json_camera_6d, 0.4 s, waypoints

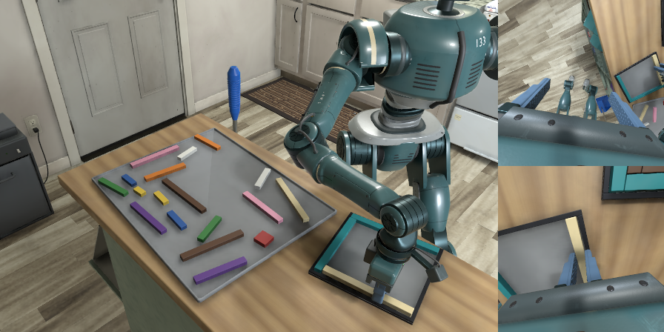R 263 252 866, -1 80 60, -56 49 -67, 16. L 641 -58 789, 0 81 59, -99 9 -12, 110. Base. Camera 1602, 0 -81 -59
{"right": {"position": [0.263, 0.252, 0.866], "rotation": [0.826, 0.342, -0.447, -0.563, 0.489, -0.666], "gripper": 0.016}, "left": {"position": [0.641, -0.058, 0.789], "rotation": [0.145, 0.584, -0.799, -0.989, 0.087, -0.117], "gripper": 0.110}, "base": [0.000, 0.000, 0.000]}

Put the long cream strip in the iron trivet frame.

{"right": {"position": [0.259, 0.255, 0.865], "rotation": [0.826, 0.332, -0.455, -0.563, 0.487, -0.668], "gripper": 0.026}, "left": {"position": [0.642, -0.058, 0.789], "rotation": [0.145, 0.584, -0.799, -0.989, 0.087, -0.117], "gripper": 0.110}, "base": [0.000, 0.000, 0.000]}
